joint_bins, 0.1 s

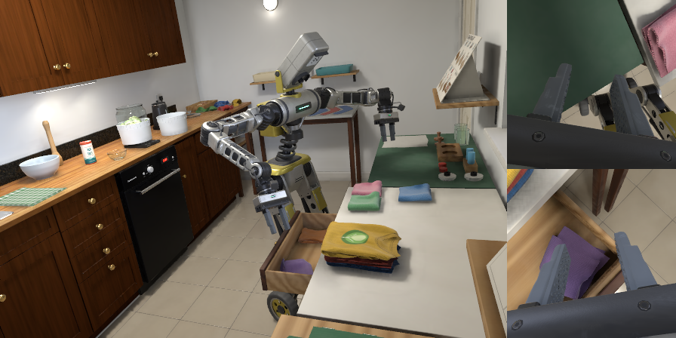R joints 38 93 -60 92 72 -39 23, 429 -589 907, 50 -22 -84, -22 -97 12, 46. L joints 62 67 -57 121 83 -85 32, 409 237 990, 20 -22 -96, -34 -93 14, 40. Torso joints 433. Base. Camera 1232 -1415 1501, -70 65 -31, 71 69 -14

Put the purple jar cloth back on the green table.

130 124 132 124 135 112 111 106 128 128 128 128 128 128 128 93 128 128 128 128
